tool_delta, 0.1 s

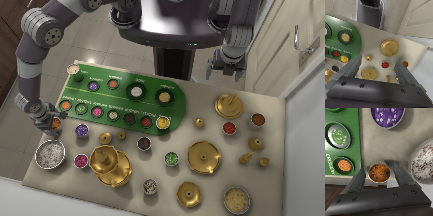R -465 981 354, -1 100 -1, 4 -1 -100, 78. L 205 772 460, 0 100 0, 100 0 -9, 94. Base. Camera 1007, -1 92 40, 100 1 0

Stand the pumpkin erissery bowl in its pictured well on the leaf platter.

R500501500500500500466 L500500500 B500500500
